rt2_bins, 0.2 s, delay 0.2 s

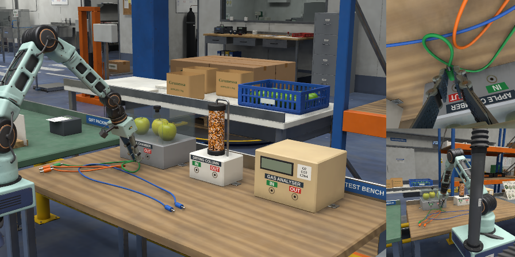R 648 49 54, 43 0 -90, 0 100 1, 14. Base. Camera -739 -1525 651, 72 66 -22, 67 -74 0

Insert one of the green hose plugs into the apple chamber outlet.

0 134 128 128 128 128 127 255 128 128 128
